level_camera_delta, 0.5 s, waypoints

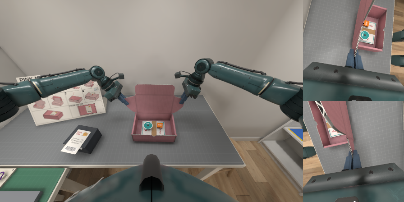R 167 377 415, -26 96 0, 1 0 100, 2. L -142 394 424, 55 84 -3, -5 -1 -100, 2. Base. Head 0 42. Camera 1404, 0 67 74, 100 0 0

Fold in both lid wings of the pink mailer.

R497500486503532500498 L501500483503469500498 B500500500 E500500
